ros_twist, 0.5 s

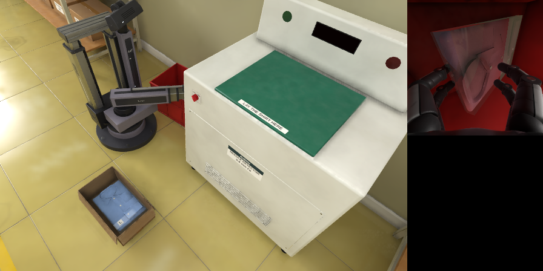R 271 486 156, -46 12 -88, -89 -8 45, 84, tips 18 -51 146, 18 49 146, -18 46 147, -18 -50 146. Camera 1370 -555 1611, -43 46 -78, 70 71 4

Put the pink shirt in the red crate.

twist: {linear: {x: -0.007, y: -0.001, z: -0.006}, angular: {x: 0.02, y: -0.06, z: 0.00}}
gripper: {position: 0.112}
thumb: {thumb_x: 0.000, thumb_y: -0.010, thumb_z: 0.002}
index: {index_x: 0.000, index_y: 0.017, index_z: 0.001}
middle: {middle_x: 0.000, middle_y: 0.022, middle_z: 0.001}
ring: {ring_x: 0.000, ring_y: -0.005, ring_z: 0.006}
